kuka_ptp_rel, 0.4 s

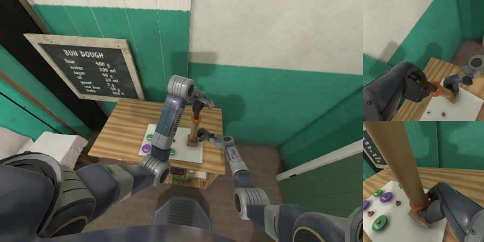R joints 2 21 -9 42 74 -44 -36, 528 -12 74, -14 73 -67, 98 18 0, 11, tips 15 30 124, 15 65 125, 6 45 63, -10 43 56, -22 42 51. L joints -30 37 9 93 -1 -93 -8, 527 -9 359, 1 0 -100, -88 48 0, 20, tips 16 -30 124, 21 -65 125, 3 -65 125, -12 -59 122, -28 -62 109. Torso joints 769. Base. Head 8 54. Camera 106 10 840, 58 8 -81, 14 -99 0

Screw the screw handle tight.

R: GRIP(0.0)
L: PTP_REL {A1 10.88, A2 8.59, A3 -1.88, A4 -15.63, A5 27.23, A6 -10.52, A7 -41.77}
L: GRIP(5.5)
L: SET_thumb({thumb_x -0.4, thumb_y 1.0, thumb_z 0.7})
L: SET_middle({middle_x 0.5, middle_y -1.3, middle_z 0.8})
